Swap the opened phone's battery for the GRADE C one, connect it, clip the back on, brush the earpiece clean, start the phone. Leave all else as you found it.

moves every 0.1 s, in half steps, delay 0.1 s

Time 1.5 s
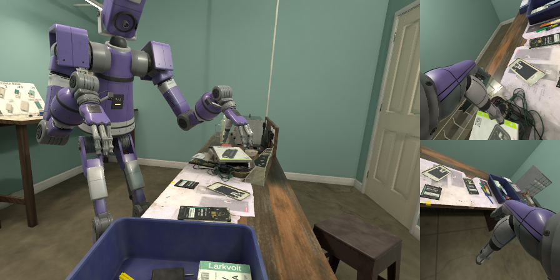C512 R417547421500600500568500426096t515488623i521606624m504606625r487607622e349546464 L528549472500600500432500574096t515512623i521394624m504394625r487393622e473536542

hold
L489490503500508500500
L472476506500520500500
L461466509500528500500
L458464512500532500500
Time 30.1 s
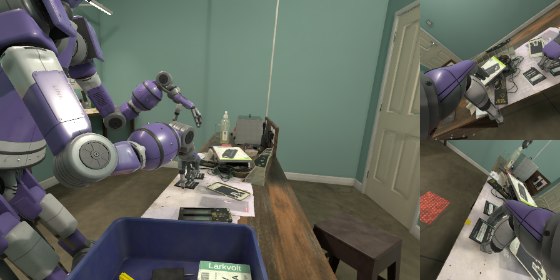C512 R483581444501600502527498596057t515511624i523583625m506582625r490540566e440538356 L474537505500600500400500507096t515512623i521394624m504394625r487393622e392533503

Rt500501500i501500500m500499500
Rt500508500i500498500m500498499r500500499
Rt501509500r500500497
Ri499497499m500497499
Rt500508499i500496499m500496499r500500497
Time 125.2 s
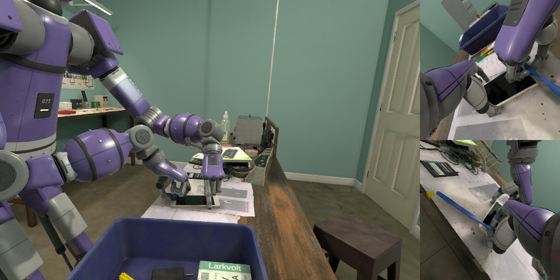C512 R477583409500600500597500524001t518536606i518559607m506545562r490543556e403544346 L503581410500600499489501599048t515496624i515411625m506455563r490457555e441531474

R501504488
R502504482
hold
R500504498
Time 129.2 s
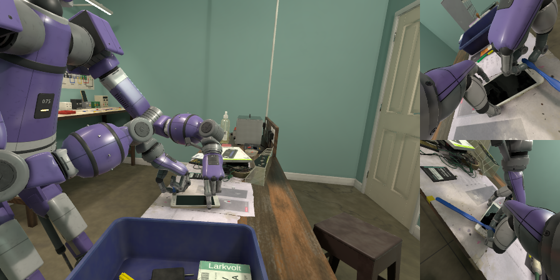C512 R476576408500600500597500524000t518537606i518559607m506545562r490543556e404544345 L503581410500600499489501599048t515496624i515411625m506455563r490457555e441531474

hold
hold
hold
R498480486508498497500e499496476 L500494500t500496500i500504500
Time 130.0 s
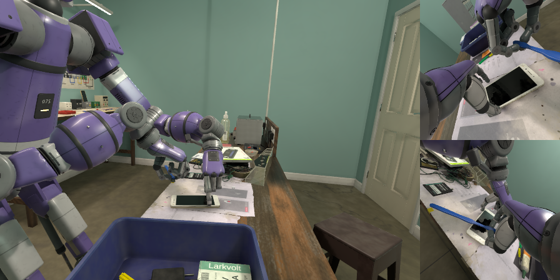C512 R476564403503599511597495525000t516537606i518559608m506545562r490543556e404543339 L502577410501600499489501599048t515495624i515411626m506455563r490457555e441530475

R497456472520500498500 L504424518m500501506r500501505
R499458474520500498500 L505412528499496506500t500504500m500500507r500501505
R501466478520498498500 L506416532498492512500i500498500m500500506r500501506
R504470481520498496500t502506497i502492496 L505432526494484519500m500500505r500501505
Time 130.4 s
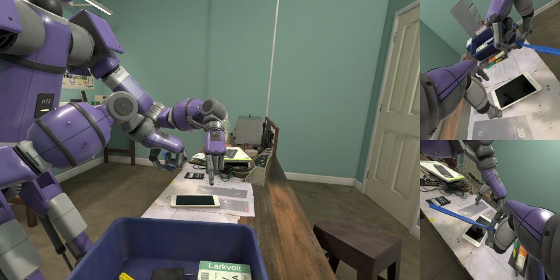C512 R475555398505597525596488525000t516537606i518559608m506545562r490543556e401541332 L503561414498600498487502599057t515502624i515405625m506456569r490458560e444527479

R504474483520500496500 L504456516493478523500m500501504r500501504
R504476485520500496500 L503470510493476527500r500501502
R506478487520498496500 L503476508494476529500m500500501
R509480489520498496500 L503480506494474529500r500500501
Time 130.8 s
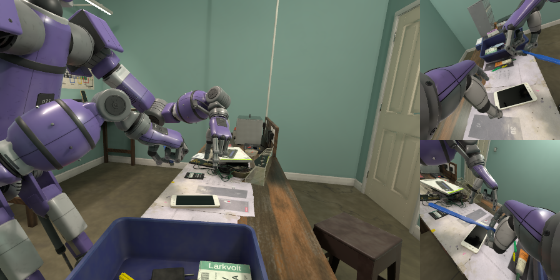C512 R476549395508592539596482523000t517537606i519559608m506545562r490543556e397540326 L503551418482598492471503596057t515502624i515404626m506457574r490460565e446523481

R509482489520500496500 L503480506493474527500
R509484489520500496500 L501482506495476527500
R509484491518498496500 L500484504495476527500
R511486491518498498500 L500486504493474527500
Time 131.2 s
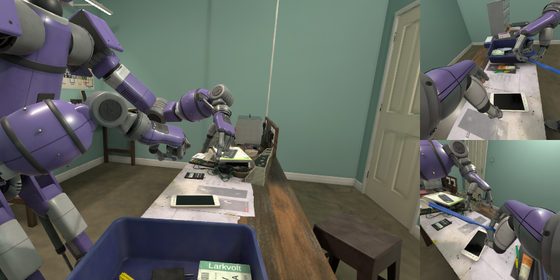C512 R478545393511585551595475521000t517537606i519559608m506545562r490543556e394538322 L503547418464592483453499588058t515502624i515404626m506457574r490460566e447522481

R511486491520498498500 L500488504493474527500
R511486493522500495500 L500488504493474527500
R509488493520500496500 L500486504493474527500
R509488493520500496500 L500486504493474527500
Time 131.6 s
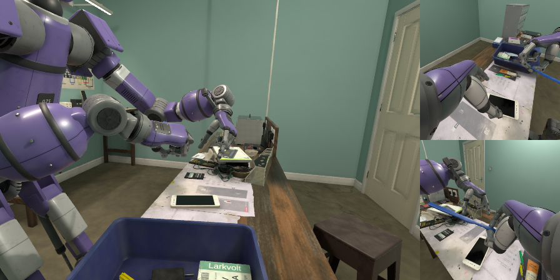C512 R481542392512577563594470518000t517537606i519559608m506545562r490543556e393537319 L503544419451582470438492578058t515502624i515404626m506457574r490460566e447523481

R511486493520498496500 L500488504493476527500
R511488493520498496500 L501488506493476527500
R511486493520498496500 L499488506493474527500
R509486493520500496500 L499488504493474527500
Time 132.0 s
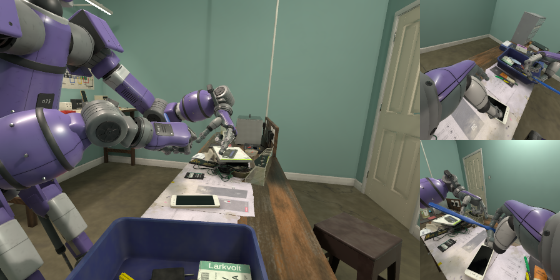C512 R483538391514566573592465515000t517537606i519559608m506545562r490543556e391536317 L502540419443569456427482566058t515502624i515404626m506457574r490460566e446523481

R509486493520500496500 L499486504493476527500
R511488493520498496500 L499486504493476527500
R511488493520498496500 L497488504493474527500
R511488493520500496500 L497488504493474527500
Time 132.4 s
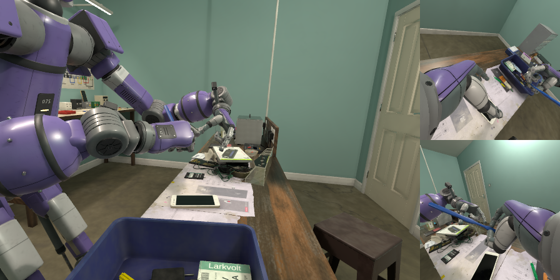C512 R485535390515555582591460510000t517537606i519559608m506545562r490543556e391535315 L502537420440555442421469553058t515502624i515404626m506457574r490460566e444524482

R511488495520500496500 L497486504493474527500
R511486495520498496500 L499488504493476527500
R511486493520498496500 L499488504493476527500
R511488493520500496500 L497488504494474529500
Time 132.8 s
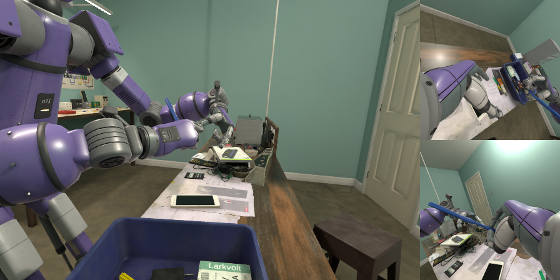C512 R488532388516542589590456505000t517537606i519559608m506545562r490543556e391535315 L501533420442540429420455540058t515502624i515404626m506457574r490460566e441526484

R509488495520500496500 L497486504493474527500e482512500
R509488495520498496500 L495488505493476527500
R509488495520498496500 L495486505493476527500
R511488495520500498500 L497488504493474527500
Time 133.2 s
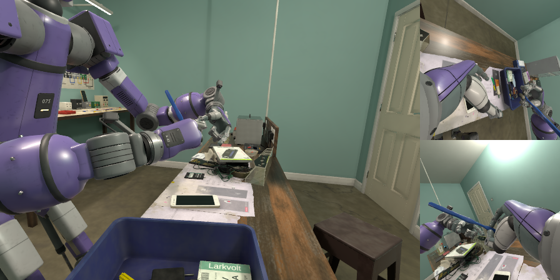C512 R490528387516528595588453499000t517537606i519559608m506545562r490543556e391539322 L501530420450525417424440527058t515502624i515404626m506457574r490460566e437528484

R511488495520500498500 L496488502493474527500
R511488495520498496500 L494486503493476527500
R511488495520498496500 L494486503493476527500
R510488497518498496500 L494486503493474527500
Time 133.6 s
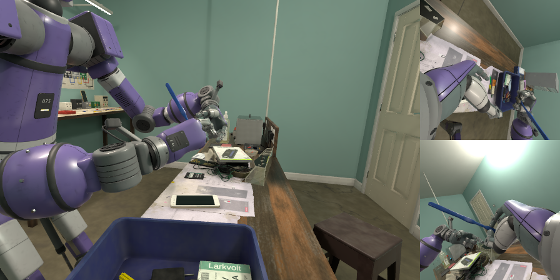C512 R492525386516514598587451493000t517537606i519559608m506545562r490543556e392542329 L500527421463512408434427517058t515502624i515404626m506457574r490460566e433530486

R510488499518500496500 L494488503493474527500
R512490515516500496500 L494486503493474527500
R512494531510500499500 L494488503493478525500
R507496525504500500500 L496492502496486517500
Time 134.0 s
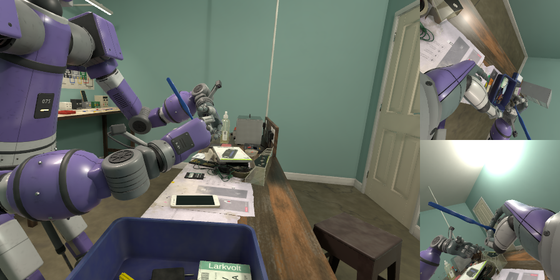C512 R495522388516501599585450487000t517537606i519559608m506545562r490543556e394544337 L500523421480502402447416509058t515502624i515404626m506457574r490460566e429532487

hold
hold
hold
hold
Rt502506497 L498500482t500497500i500502500
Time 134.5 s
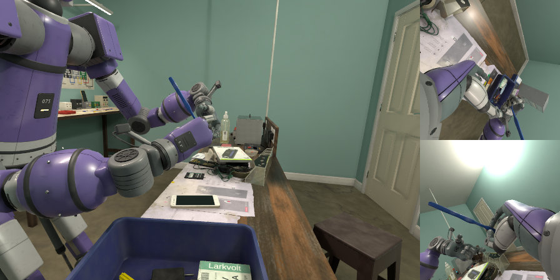C512 R495522390516501599585450487000t517537606i519559608m506545562r490543556e395545339 L500523421484500401451413508058t515502624i515404626m506457574r490460566e428533487

L496500464t500493499i500508498
L495498456t500490494i500511492
L493500457t500488486i500511487
L493500457t501489484i501511484
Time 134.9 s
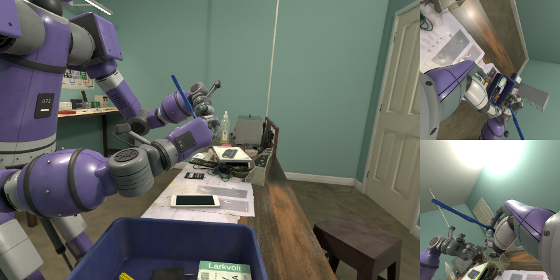C512 R495522390516501599585450487000t518537606i519559608m506545562r490543556e395545339 L499523415484500401451413508046t515496623i515412623m506457574r490460566e428534485

L493500457t501491487i501510489
L493500457t500498496i500499500
L493500461t500496499i500500502m500500499r500500499
L493500463t500498499i500502498m500500501r500501500
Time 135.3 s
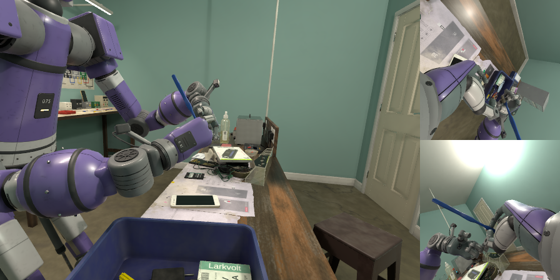C512 R495522390516501599585450487000t518537606i519558608m506545562r490543556e395545339 L497523406484500401451413508029t516484607i516424609m506457574r490460566e429535480

L496500468t501496498i501503496r500500501
L497500472i500502497m500500501r500500501
L497500476t500499500i500501500
L495500478t500499500i501504499m500500499r500500499
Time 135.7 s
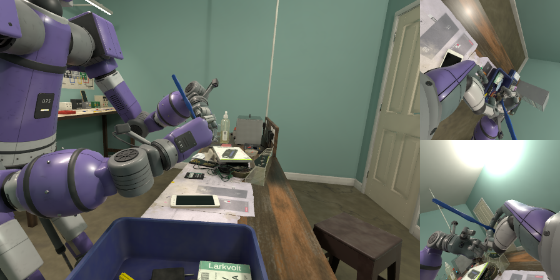C512 R495522390516501599585450487000t518537606i519558608m506545562r490543556e395545339 L496523399484500401451413508025t517481606i516424608m506457575r490460566e430536477

L495500478i500502500
L497500478i500502500
L498500480t500496499i500503499m500500498r500500498
L499500488t500501500i500501500m500500501r500500501
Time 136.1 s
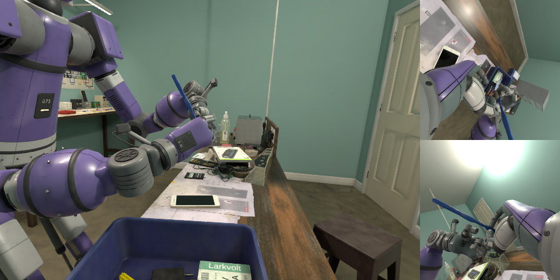C512 R495522390516501599585450487000t518537606i519558608m506545562r490543556e395545339 L495523394484500401451413508023t517480606i517427607m506457574r490460566e431537474

Lt500500501i500499500m500500501r500500501
Lt500501501
hold
hold
L499500492
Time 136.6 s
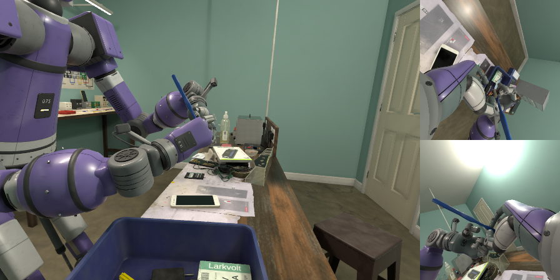C512 R495522390516501599585450487000t518537606i519558608m506545562r490543556e395545339 L495523393484500401451413508022t516479607i517427607m506457574r490460566e431537473

L498500484
L498500480
L496500480
L496500482
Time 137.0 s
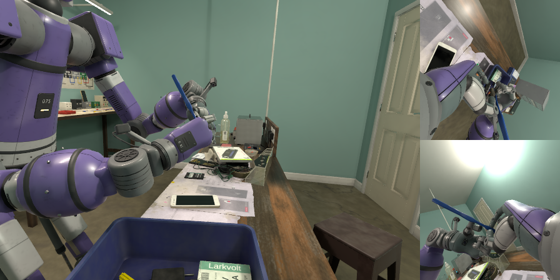C512 R495522390516501599585450487000t518537606i519558608m506545562r490543556e395545339 L495523390484500401451413508022t516479607i517427607m506457574r490460566e431537471

L498500482
L499500488
hold
Lt500501500
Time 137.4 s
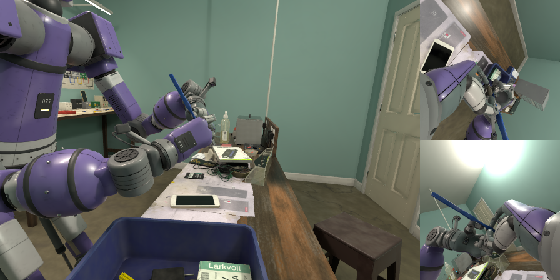C512 R495522390516501599585450487000t518537606i519558608m506545562r490543556e395545339 L494522387484500401451413508022t516479607i517427607m506457574r490460566e432538469

hold
Lt500497500i500502501
Lt501495500i501505501
hold
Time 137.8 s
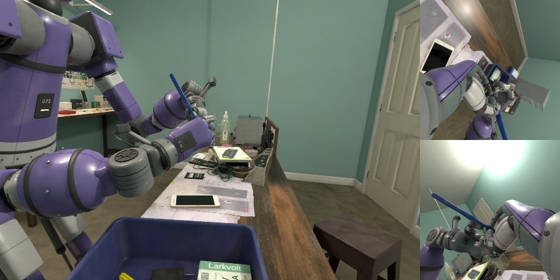C512 R495522390516501599585450487000t518537606i519558608m506545562r490543556e395545339 L494523387484500401451413508021t516478607i517428608m506457574r490460566e432538469

Li501505500
Lt500498500i500506500
hold
Lt500498500i500505500
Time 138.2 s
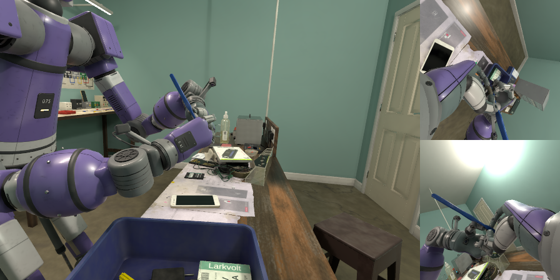C512 R495522390516501599585450487000t518537606i519558608m506545562r490543556e395545339 L494523387484500401451413508013t517474607i518435608m506457574r490460566e432538469

Lt501497500i501506500
Lt500500499i500502499
Lt500498499i501503498m500500498r500500498
Lt500497498i501504496m500500497r500500497
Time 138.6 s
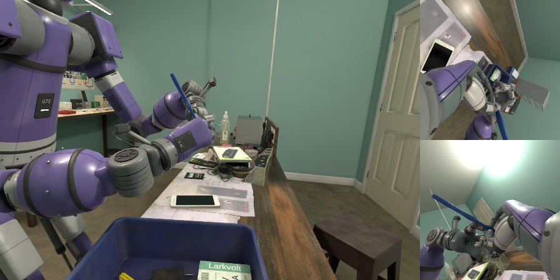C512 R495522390516501599585450487000t519537606i519558608m506545562r490543556e395545339 L494523387484500401451413508012t517473606i518437609m506457574r490460566e432538469

Lm500500497
Lt500496499i501506498m500500497r500500497
Lm500500497r500500497
Lm500500497
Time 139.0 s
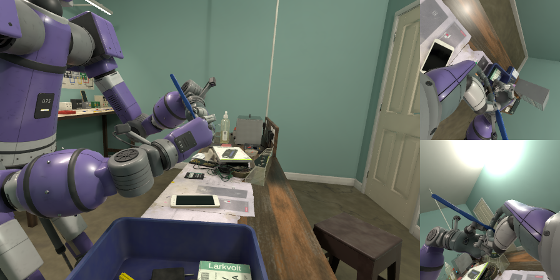C512 R495522390516501599585450487000t518537606i519559608m506545562r490543556e395545339 L494523387484500401451413508010t517472606i518437608m506456570r490460562e432538469

Rt501505498i500494496 Lm500500497r500500497
Rt500502500i500498499
Rt500499500i500501500 Lm500500497r500499497
Rt500498500
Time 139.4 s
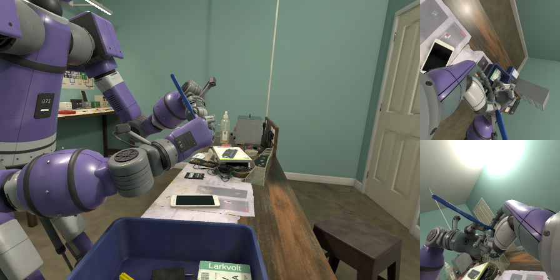C512 R495522390516501599585450487001t518536606i519559608m506545562r490543556e395545339 L494523387484500401451413508010t517471607i518437609m506456567r490460559e432538469

Rt500498500i500502500 Lm500500497r500499498
Rt500497500i500503500
Rt500495501i500506500m500499502r500499502
Rt500494501i499505500m500499506r500499505 Lm500499499r500499499
Rr500499505
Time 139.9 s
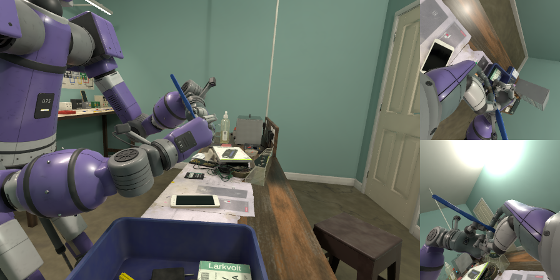C512 R495522390516501599585450487006t518533606i519563608m506545563r490543556e395545339 L494523387484500401451413508010t517471607i518437609m506456564r490459557e432538469

Rt500497500m500500506r500499505
Rm500500506r500499505
Rr500499504
Rm500499504r500499503
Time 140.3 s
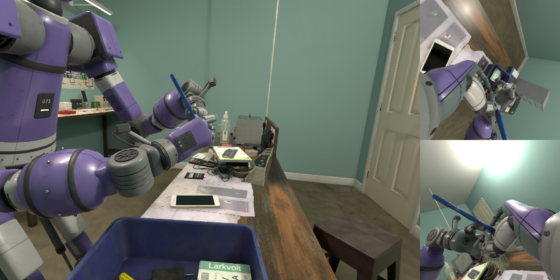C512 R495522390516501599585450487012t518528607i518566608m506544570r490542563e395545339 L494523387484500401451413508010t517471607i518437609m506455563r490458556e432538469

Rt499500500r500499502
Rm500500501
R499500494
R495500458i499500500 L501500508
R488502421498500500500e486490453 L502502514
